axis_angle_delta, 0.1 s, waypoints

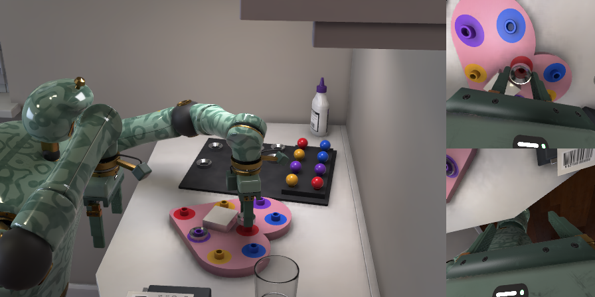R 369 -184 160, 0 0 -100, 0 -100 0, 110. L 625 27 62, 1 1 -100, 22 -98 -1, 43. Base. Camera 713 -1133 808, -11 89 -44, 99 12 -1

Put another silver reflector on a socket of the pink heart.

right position: 0.0 0.0 0.0
left position: 0.3 -0.1 -1.3; rotation: -0.12 0.99 0.00 0.8; gripper: 4.1
base: 0.0 0.0 0.0
